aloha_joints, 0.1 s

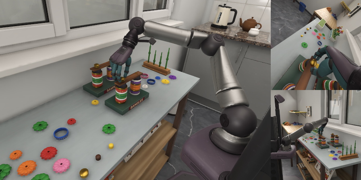R joints 26 59 91 76 -28 79 -61, 489 244 163, 1 0 -100, -39 92 0, 36, tips 14 22 124, 24 72 125, 6 72 125, -10 40 66, -22 39 60. Torso joints 467. Base. Camera -120 596 536, 69 -49 -53, -54 -84 8
[0.447, 1.028, 1.584, 1.319, -0.492, 1.381, -1.072, 0.37, 0.014, 0.022, 0.124, 0.024, 0.072, 0.125, 0.006, 0.072, 0.125, -0.010, 0.040, 0.066, -0.022, 0.039, 0.060, 0.467, 0.000, 0.000, 0.000]

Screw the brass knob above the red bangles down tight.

[0.258, 1.123, 1.591, 1.089, -0.523, 1.740, -1.428, 0.32, 0.015, 0.025, 0.124, 0.023, 0.071, 0.125, 0.006, 0.070, 0.124, -0.010, 0.040, 0.066, -0.021, 0.039, 0.060, 0.468, 0.000, 0.000, 0.000]
